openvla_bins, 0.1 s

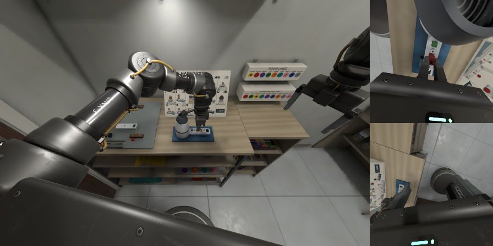R 396 -19 409, 0 65 76, 52 65 -56, 110. L 79 22 727, 0 65 76, -1 -76 65, 13. Base. Camera 639, 0 -65 -76

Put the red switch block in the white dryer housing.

128 128 128 128 128 128 255 128 129 130 128 128 128 21 128 128 128
